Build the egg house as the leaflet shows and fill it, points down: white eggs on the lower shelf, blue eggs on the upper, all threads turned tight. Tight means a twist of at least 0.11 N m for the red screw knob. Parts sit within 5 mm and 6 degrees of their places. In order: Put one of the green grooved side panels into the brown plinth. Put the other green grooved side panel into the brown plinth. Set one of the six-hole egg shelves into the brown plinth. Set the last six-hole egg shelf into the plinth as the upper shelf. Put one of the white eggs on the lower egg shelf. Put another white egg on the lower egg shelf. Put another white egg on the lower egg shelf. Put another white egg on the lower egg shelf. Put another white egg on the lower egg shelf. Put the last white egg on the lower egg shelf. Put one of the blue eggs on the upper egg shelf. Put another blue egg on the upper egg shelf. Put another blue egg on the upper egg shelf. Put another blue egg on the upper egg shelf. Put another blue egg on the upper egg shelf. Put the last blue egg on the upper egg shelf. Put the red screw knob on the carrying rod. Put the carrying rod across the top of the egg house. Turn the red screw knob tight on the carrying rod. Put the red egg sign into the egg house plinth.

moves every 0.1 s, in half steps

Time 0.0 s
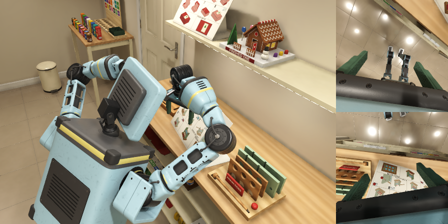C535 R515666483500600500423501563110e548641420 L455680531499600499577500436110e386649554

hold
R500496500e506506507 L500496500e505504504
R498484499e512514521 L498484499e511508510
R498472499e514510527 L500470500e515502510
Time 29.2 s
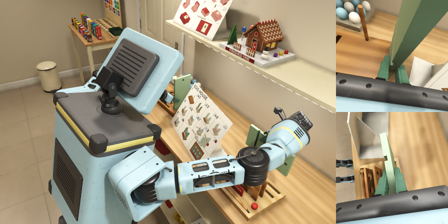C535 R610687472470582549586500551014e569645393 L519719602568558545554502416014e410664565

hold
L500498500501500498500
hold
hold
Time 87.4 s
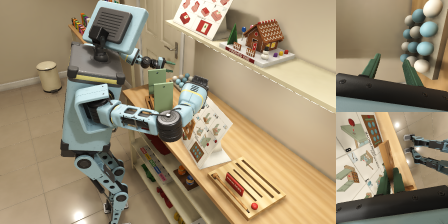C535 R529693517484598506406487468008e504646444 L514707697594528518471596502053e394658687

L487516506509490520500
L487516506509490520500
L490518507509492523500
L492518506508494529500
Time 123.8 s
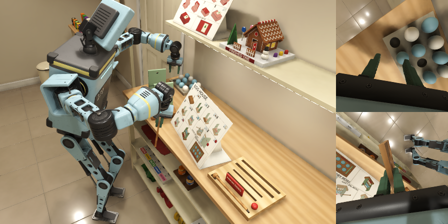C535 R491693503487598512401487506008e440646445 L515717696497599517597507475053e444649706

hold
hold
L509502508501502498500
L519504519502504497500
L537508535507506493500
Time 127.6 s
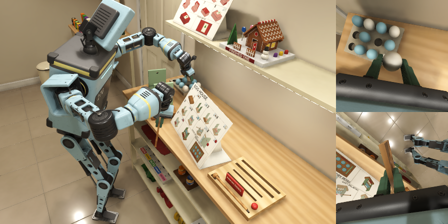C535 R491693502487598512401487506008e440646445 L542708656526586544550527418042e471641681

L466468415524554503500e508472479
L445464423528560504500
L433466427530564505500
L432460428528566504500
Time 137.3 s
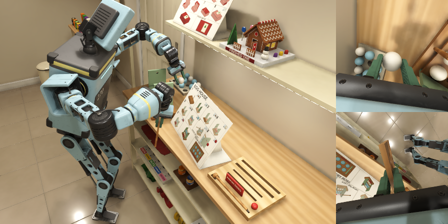C535 R491693503487598512401487506008e440646445 L525703638534593512414536463042e461635691

L468458428535560501500
L467466436532562501500
L465476447527566503500e509470475
L463486458521566504500e499478490
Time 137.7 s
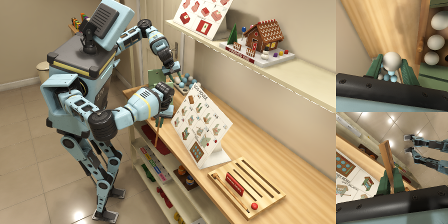C535 R491693502487598512401487506008e440646445 L518695624540590517409537516042e466628683

L461494468516568505500e490492508
L459502474513570506500e484502521
L458502480512570507500e482500522
L458504480514570509500
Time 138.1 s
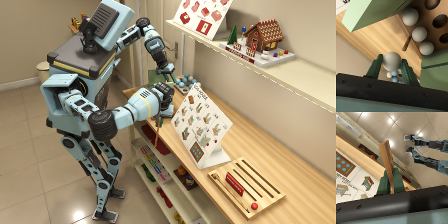C535 R491693503488598512401487506008e440646445 L510695617541591505429529564042e463626686

L455506481514570509500
L455504481512570507500
L454506483511570509500
L453508484512570510500e492500509
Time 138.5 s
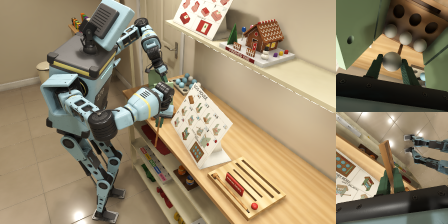C535 R491693503487598512401487506008e440646445 L500696613534594492471518594042e460628689

L450512490515568514500e496498502
L443518497517566518500e501500498
L435528506520562524500
L428534516523560531500
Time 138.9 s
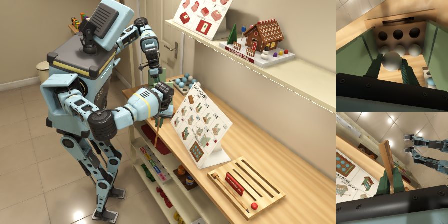C535 R491693502487598512401486506008e440646445 L487700612516598491519506598042e460628689

L423540525527556536500
L420544530529554537500e529502466
L419544531530552538500e535502460
L423540532530548535500e537508460
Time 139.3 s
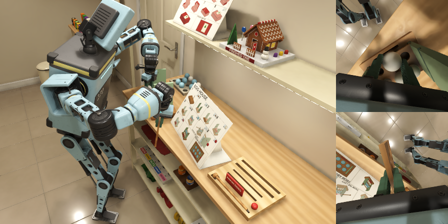C535 R491693503488598512401487506008e440646445 L469709618487599511557498582042e466629683

L442532525523538527500e532508464
L463520517513524517500e520506472
L483508508506512509500e509500489
Le504504498
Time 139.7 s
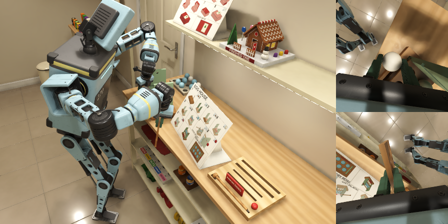C535 R491693502487598512401486506008e440646445 L460714622476594526573500568042e471631677

hold
hold
L515502502
L533502507
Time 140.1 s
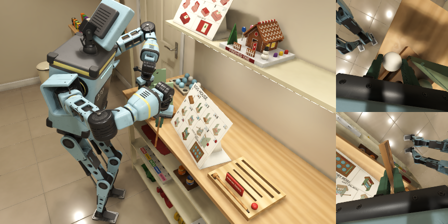C535 R491693502488598512401487506008e440646445 L461714622476594526573499568042e471631678

L558504513e495518518
L576506518e498526515
L572518517
L557530515498500499500
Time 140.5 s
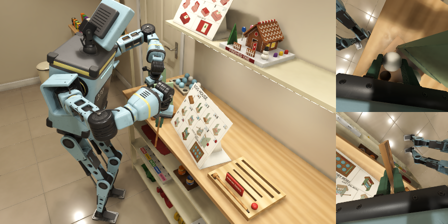C535 R491693503488598512401487506008e440646445 L476716625476594526573500568042e470636680

L533538511
L515538507
L503532502
L503522499
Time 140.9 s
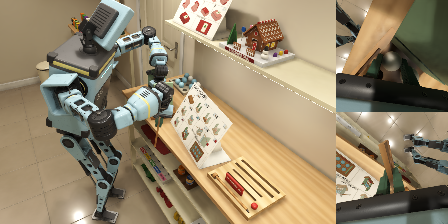C535 R491693503487598512401487506008e440646445 L480724627476594525573500568042e472640680

L501512498
hold
hold
hold
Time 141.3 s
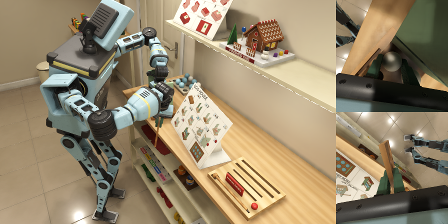C535 R491693503487598512401487506008e440646445 L480725627476594526573500568042e472641679

L500506500
L501508503
hold
L501508503500500500510
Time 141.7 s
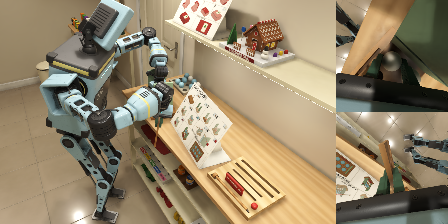C535 R491693502487598512401487506008e440646445 L480725627476594525573500568042e472641680

L501508503500500500506
hold
hold
L502502501
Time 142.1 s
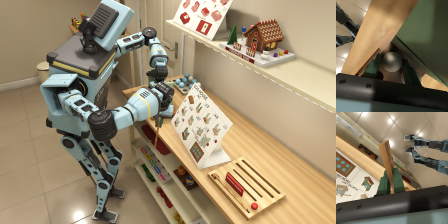C535 R491693502488598512401487506008e440646445 L480726627476594526573500568047e472641680

L502488501
L500468500
L490448496e490470505
L475444491
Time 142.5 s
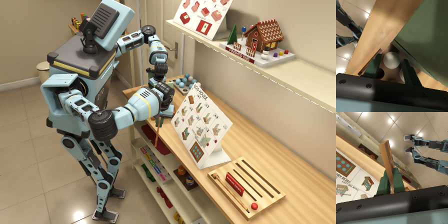C535 R491693503487598512401487506008e440646445 L479718627476594525573500568048e470638681

L441462481
L414482474500496500500
L442486473496482495500
L492482476492466490500e489486510
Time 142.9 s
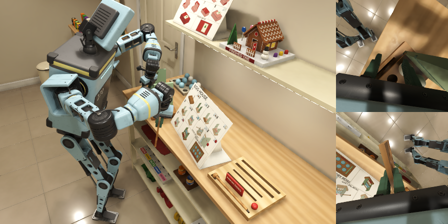C535 R491693502487598512401487506008e440646445 L466712621477595521566499575048e469635681

L545478481489448488500e482486517
L582476483488436485505
L600474485487432483500
L601472486486432481500
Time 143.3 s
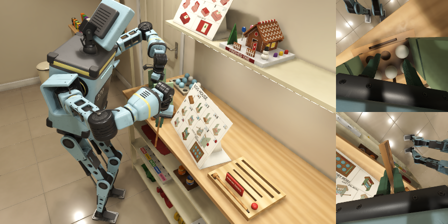C535 R491693503487598512401487506008e440646445 L484707618483599503524501597053e466633685

L600472488486432481500e491492506
L596476490487432483500e495492504
L591484494488432485500e499498502
L585496504489432488500e500502500
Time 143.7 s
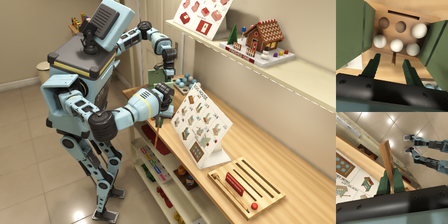C535 R491693502487598512401486506008e440647445 L505703617497599489472510596053e465633686

L578502511489430491500
L568514519492430495500
L562528525491430499500
L563524528489430498500e501508503
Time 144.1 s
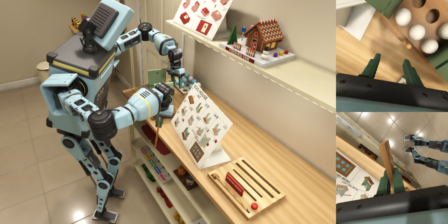C535 R491693503487598512401487506008e440646445 L520707622508598484428517567053e465635686

L559526530491430499500
L559526530491430499500
L560526529491428499500
L559528530490428501500e512510489
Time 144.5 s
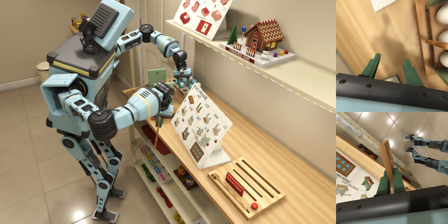C535 R491693503488598512401487506008e440646445 L533712628518597485404520518053e467637685

L559526535490430501500e510504488
L557524541490430501500e509520494
L554520553490430501500e503528502
L551520570489432502500
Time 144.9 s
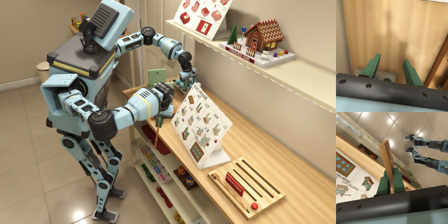C535 R491693502487598512401487506008e440646445 L545718639524596489408519465053e469641683

L550514586486434503500
L545510597485434505500
L541510607486434508500e502516501
L542508609486436508500e507516493
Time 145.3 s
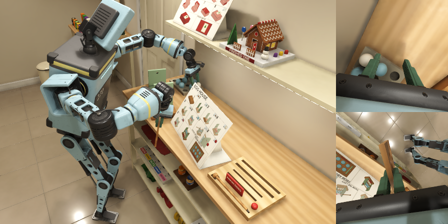C535 R491693503488598512401487506008e440646445 L554720659525596491432510427053e469646684

L541508607486438508500e511526486
L535514598487444506500e518532478
L523528564491464504500e517530477
L512534529497484501500
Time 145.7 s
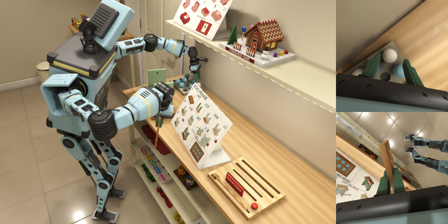C535 R491693503487598512401487506008e440646445 L561725679524597491466499406053e472652680

L504526509
hold
hold
L500500500500500500500
hold
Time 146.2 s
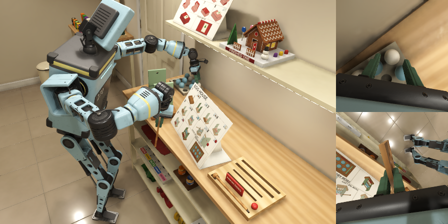C535 R491693503488598512401487506008e440646445 L561727680524597492467500405053e473654679

hold
L499510497
L499522497
L501536498
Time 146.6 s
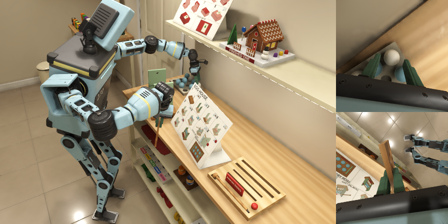C535 R491693502487598512401487506008e440646445 L561729679524597492467500405053e474655679

L502542497
L501534498
L501522498499502497486
L498510499
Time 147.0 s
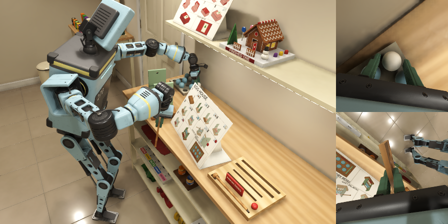C535 R491693502487598512401487506008e440646445 L561736679525596491467500406053e475660677

L497504501500500500500
hold
L500498500
L500486500
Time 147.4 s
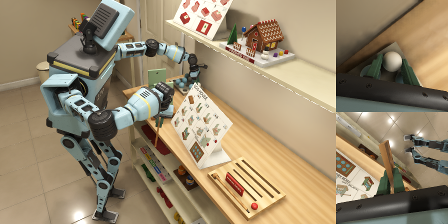C535 R491693502487598512401487506008e440646445 L561737679525596491467500406042e474660677

L500466500
L500438500
L495422497500502500500e488450519
L477430476503510499500
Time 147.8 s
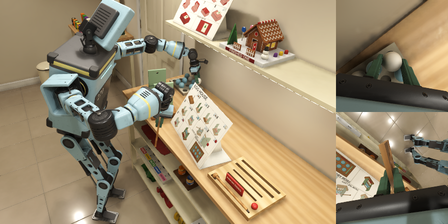C535 R491693503487598512401487506008e440646445 L561725679525596491466500406042e473653680

L457450452506516499500
L443466433509524496500
L433472422509528496500
L426476415509530496500
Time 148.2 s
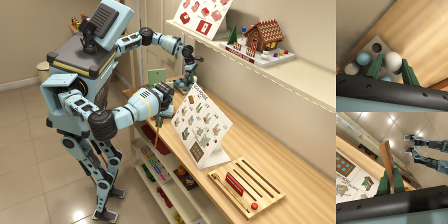C535 R491693503487598512401487506008e440646445 L550716665526596493451507413042e464643690

L425476412509532496500
L427472414511532498500
L428470416511530498500
L424464421510526499500
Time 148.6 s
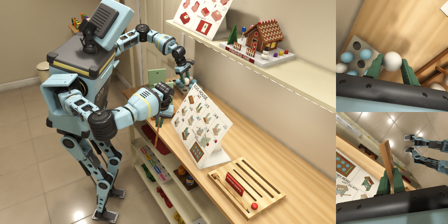C535 R491693503487598512401487506008e440646445 L536711648527596495435515426042e459639694

L423458428510522499500
L422452432510520499500
L421450434512520500500
L422454436512520500500
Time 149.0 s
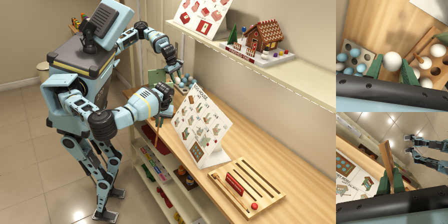C535 R491693503487598512401487506008e440646445 L517699630528596498422522441042e458634693

L421462438509518501500e508466479
L416486438501520506500e507470481
L414512438496520510500e511490486
L413534440491522511500e514506490
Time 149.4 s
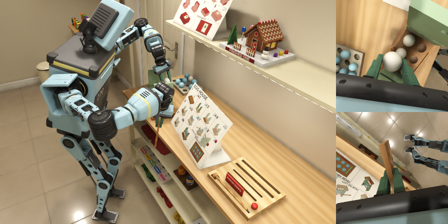C535 R491693502487598512401487506008e440646445 L499696616525597497414521454042e460629689

L411546439487522513500
L408552440486522515500
L410552441486522515500
L415548447486522515500
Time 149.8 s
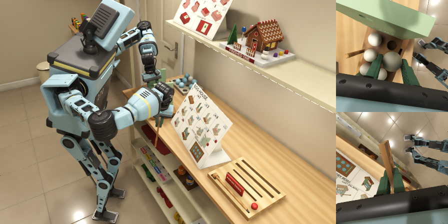C535 R491693502488598512401487506008e440646445 L480707603515598484406509467042e465633686

L424542452487520513500e526520474
L444532465490514508500e521514478
L465520478494508506500e515510481
L483510489
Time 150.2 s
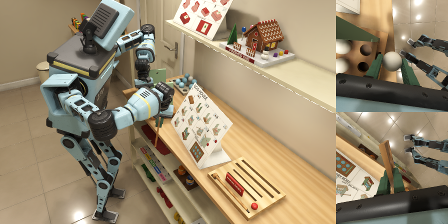C535 R491693502487598512401487506008e440646445 L467714594506597476403500478042e470636681

L495502497
L500500500
hold
hold
L512500503
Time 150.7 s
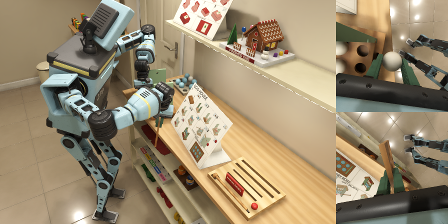C535 R491693503487598512401487506008e440646445 L467714594505597475403500478042e470636680

L529502507
L555504514
L578506519
L576516518
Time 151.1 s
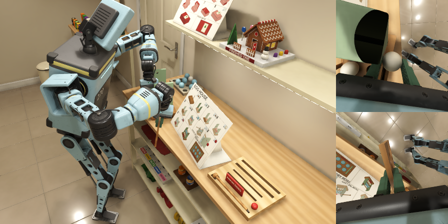C535 R491693503488598512401487506008e440646445 L478715597505597475402499478042e468638683

L561528515
L540536508e506512499
L520538506
L508532503
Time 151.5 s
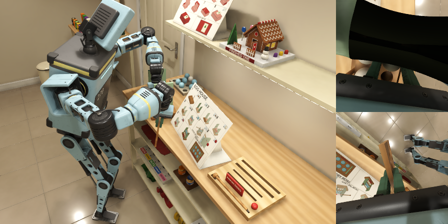C535 R491693503487598512401487506008e440646445 L487721599505597475403499478042e469642683

L502524501
L498516499
hold
hold
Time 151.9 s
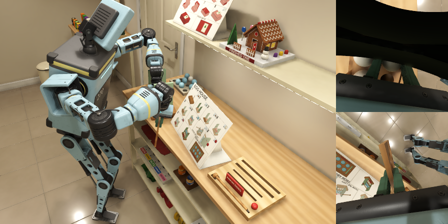C535 R491693503488598512401487506008e440646445 L487725599505597475402499478042e470643683

L502504501500500500510
L502504501500500500506
hold
L503486499
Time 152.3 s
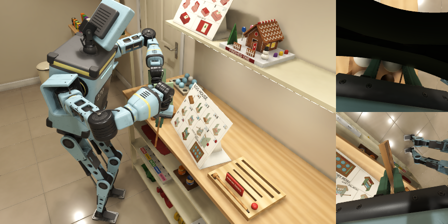C535 R491693502487598512401487506008e440646445 L487726600505597475402499478048e470644683

L500468500
L489452498
L474444496e489468507
L442458487e495472497
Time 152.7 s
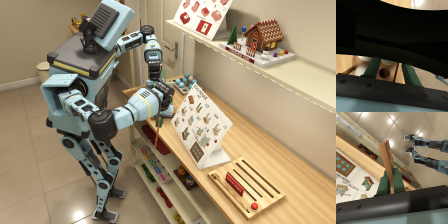C535 R491693503487598512401487506008e440646445 L484715599505597475403500478048e468639684

L410480481502500501500e505480484
L434482499510502499500e505478489
L489472529520502498500e496472495
L539462555529504499500e487466506
